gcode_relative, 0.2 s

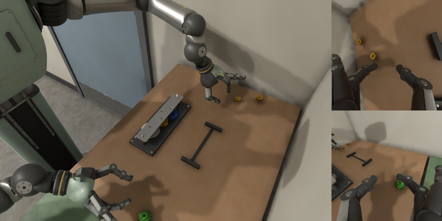R 547 -25 958, 75 54 -39, 58 -81 0, 44, tips 0 -32 145, 23 102 129, 0 30 147, -23 102 129. L 612 486 917, 46 24 -86, -30 -86 -40, 42, tips 0 31 145, 23 -101 130, 0 -29 147, -23 -98 133. Base. Camera 783 -139 1527, -39 53 -75, 83 55 -5

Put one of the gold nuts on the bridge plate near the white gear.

T1 G91 G1 X0.0 Y0.0 Z0.0 A0.0 B0.0 C0.0 S44.8
T2 G91 G1 X2.7 Y3.7 Z-0.6 A-2.0 B-1.3 C4.0 S42.5
